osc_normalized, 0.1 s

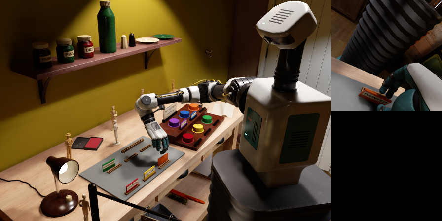R 267 -432 956, -3 6 -100, -48 88 7, 17, tips 15 31 124, 24 63 125, 7 62 125, -10 40 66, -22 39 59. Base. Camera 489 687 1684, -19 -89 -42, -98 20 2

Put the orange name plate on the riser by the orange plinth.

[-0.011, 0.019, -0.049, 0.006, -0.007, 0.051, 0.65, 0.000, 0.000, 0.000, 0.000, 0.000, 0.000, 0.000, 0.000, 0.000, 0.000, 0.000, 0.000, 0.000, 0.000, 0.000, 0.000, 0.000, 0.000]
